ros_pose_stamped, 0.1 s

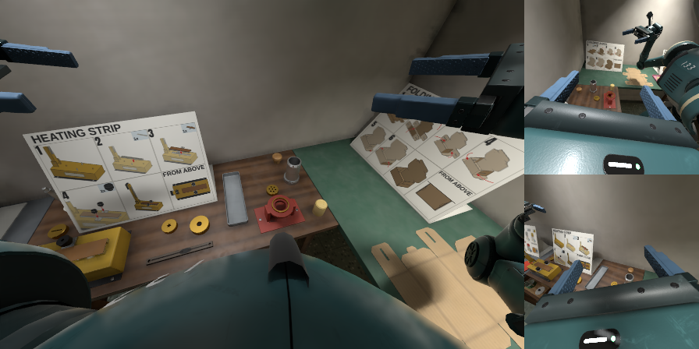R 374 -156 432, 65 73 -23, 76 -63 13, 110. L 326 321 439, 30 -94 -16, -95 -29 -10, 110. Base. Head 6 48. Camera 108 8 524, 67 7 -74, 10 -99 0
right_pose: {position: {x: 0.3741, y: -0.1557, z: 0.4321}, orientation: {x: -0.691, y: -0.368, z: -0.583, w: 0.218}}
right_gripper: {position: 0.1100}
left_pose: {position: {x: 0.3255, y: 0.3208, z: 0.4386}, orientation: {x: 0.593, y: -0.478, z: 0.542, w: 0.355}}
left_gripper: {position: 0.1100}
base: {forward: 0.0000, left: 0.0000, turn_left: 0.000}
head: {pan: 0.104, tilt: 0.836}

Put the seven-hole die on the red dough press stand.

right_pose: {position: {x: 0.3776, y: -0.1502, z: 0.4215}, orientation: {x: -0.702, y: -0.368, z: -0.572, w: 0.213}}
right_gripper: {position: 0.0750}
base: {forward: -0.0003, left: 0.0001, turn_left: 0.000}
